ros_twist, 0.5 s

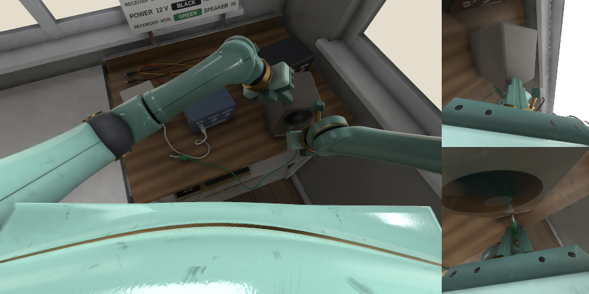R 391 -226 827, 40 4 -92, 9 -100 -1, 13. L 450 -174 966, 9 -71 -69, -18 -70 69, 0. Base. Head 0 66. Camera 105 2 1409, 41 0 -91, 1 -100 0

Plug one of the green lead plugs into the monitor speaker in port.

right_twist: {linear: {x: 0.025, y: 0.001, z: 0.000}, angular: {x: 0.00, y: 0.00, z: 0.00}}
right_gripper: {position: 0.000}
left_twist: {linear: {x: 0.000, y: 0.000, z: 0.000}, angular: {x: 0.00, y: 0.00, z: 0.00}}
left_gripper: {position: 0.000}
cmd_vel: {linear: {x: 0.000, y: 0.000}, angular: {z: 0.000}}
head: {pan: 0.00, tilt: 0.00}
